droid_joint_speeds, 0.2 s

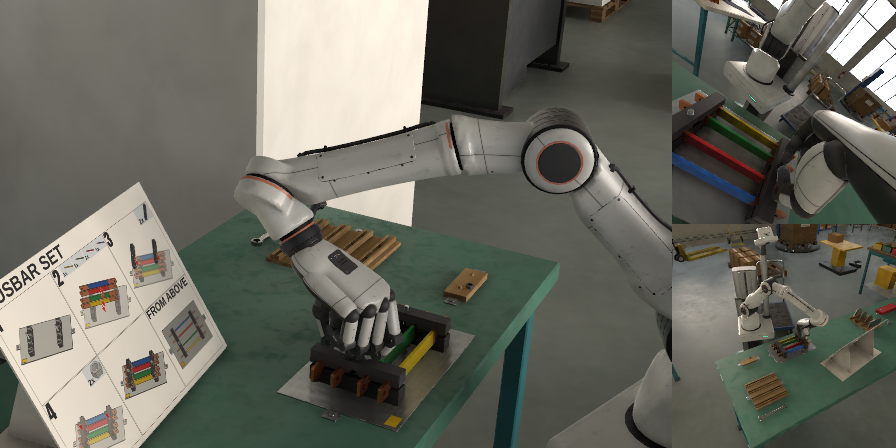R joints -40 37 71 -38 140 150, 417 357 919, -6 -2 -100, -96 -28 6, 0, tips 23 52 154, 26 79 157, 9 64 90, -15 61 80, -32 60 72. Torso joints 413. Base. Camera -545 1387 1772, 64 -65 -41, -70 -72 4

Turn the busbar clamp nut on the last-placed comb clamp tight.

[-0.08, 0.04, -0.08, -0.35, 0.23, -0.44, 1.00, -0.008, -0.022, 0.008, -0.005, 0.023, 0.008, 0.000, 0.000, 0.000, 0.000, 0.000, 0.000, 0.000, 0.000, 0.000, 0.000, 0.000, 0.000, 0.00]
